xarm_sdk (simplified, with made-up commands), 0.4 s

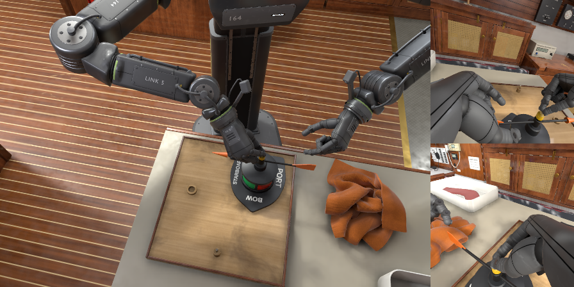R 488 -46 157, -1 64 -77, 100 0 -1, 0, tips 13 33 105, 15 41 105, 5 37 58, -9 35 51, -18 34 47. L 486 60 182, -14 -81 -57, -99 17 0, 24, tips 13 -14 104, 13 -64 105, 5 -36 62, -9 -33 55, -18 -33 50. Base. Camera 878 -192 842, -53 5 -85, 11 99 -1
right.set_servo_cartesian([488.0, -46.3, 156.9, -179.3, -39.8, 89.6])
right.set_gripper_position(0)
right.move_thumb(12.5, 33.3, 104.7)
right.move_index(14.6, 41.3, 105.0)
right.move_middle(4.9, 37.1, 58.0)
right.move_ring(-8.5, 34.7, 51.4)
right.move_little(-17.8, 33.6, 46.6)
left.set_servo_cartesian([485.6, 59.7, 182.1, -179.8, -55.0, -99.9])
left.set_gripper_position(252)
left.move_thumb(12.9, -13.7, 104.2)
left.move_index(13.0, -64.2, 105.3)
left.move_middle(5.3, -36.2, 61.9)
left.move_ring(-8.6, -33.3, 55.2)
left.move_little(-18.2, -32.7, 50.1)
base.move(0.0, 0.0, 0.0)

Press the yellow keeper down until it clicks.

right.set_servo_cartesian([488.1, -47.1, 171.0, -179.3, -39.8, 89.6])
right.move_thumb(13.1, 33.0, 104.2)
right.move_index(14.1, 43.6, 105.0)
right.move_middle(5.9, 37.1, 57.8)
right.move_ring(-8.5, 34.7, 52.2)
right.move_little(-17.9, 33.6, 47.4)
left.set_servo_cartesian([485.7, 59.8, 181.9, -179.9, -55.0, -99.9])
left.set_gripper_position(256)
left.move_thumb(13.3, -13.0, 104.1)
left.move_middle(5.3, -36.2, 62.0)
left.move_ring(-8.6, -33.4, 54.6)
left.move_little(-17.9, -32.7, 50.1)
